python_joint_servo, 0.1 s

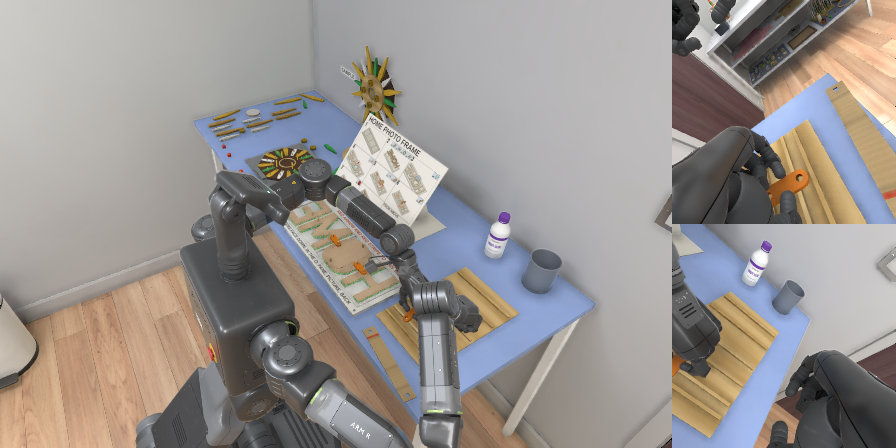R joints 95 74 -62 127 80 -88 48, 403 -292 206, 0 1 -100, 100 7 0, 16, tips 17 25 106, 17 69 107, 6 44 74, -10 40 66, -22 40 59. L joints 102 9 -101 88 106 -44 -12, 427 -142 73, 0 0 -100, -7 100 0, 7, tips 18 -31 107, 18 -61 109, 6 -44 65, -10 -41 57, -21 -40 52. Torso joints 275. Base. Camera -142 -688 1068, 39 65 -66, 86 -51 0
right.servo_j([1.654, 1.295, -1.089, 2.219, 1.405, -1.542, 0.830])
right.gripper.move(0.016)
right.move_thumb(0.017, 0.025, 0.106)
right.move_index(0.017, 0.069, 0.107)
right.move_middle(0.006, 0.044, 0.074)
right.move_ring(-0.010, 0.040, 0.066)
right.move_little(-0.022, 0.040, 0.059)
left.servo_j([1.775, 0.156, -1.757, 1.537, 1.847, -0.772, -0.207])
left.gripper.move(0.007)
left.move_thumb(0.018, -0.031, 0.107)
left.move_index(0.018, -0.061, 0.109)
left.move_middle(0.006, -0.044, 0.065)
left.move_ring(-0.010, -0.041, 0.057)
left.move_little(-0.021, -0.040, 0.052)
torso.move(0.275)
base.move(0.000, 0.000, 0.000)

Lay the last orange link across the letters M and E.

right.servo_j([1.655, 1.293, -1.089, 2.219, 1.404, -1.544, 0.831])
right.move_thumb(0.017, 0.024, 0.107)
right.move_little(-0.021, 0.040, 0.059)
left.servo_j([1.849, 0.307, -1.792, 1.703, 1.779, -0.748, -0.023])
left.gripper.move(0.000)
left.move_thumb(0.018, -0.037, 0.103)
left.move_index(0.020, -0.053, 0.105)
left.move_middle(0.006, -0.044, 0.063)
left.move_ring(-0.010, -0.042, 0.056)
left.move_little(-0.021, -0.041, 0.051)
